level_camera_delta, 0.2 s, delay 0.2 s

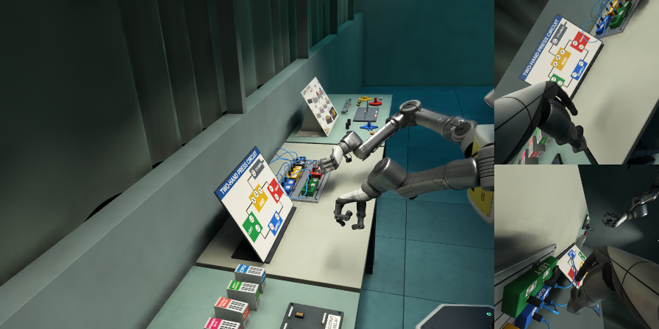R 242 787 1708, -95 32 -1, 1 0 -100, 6, tips 17 35 121, 19 66 122, 7 47 79, -11 44 70. L 266 746 1156, -16 97 -20, 78 0 -63, 12, tips 16 -31 122, 18 -71 124, 7 -47 80, -11 -44 71. Base. Camera 899, -3 40 92, 100 8 0

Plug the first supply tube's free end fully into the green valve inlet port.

R473516499500501502505t500497502i499505503m500499501r500500502 L500500499500500500501t500500500i500500500m500500499r500500500 B500500500
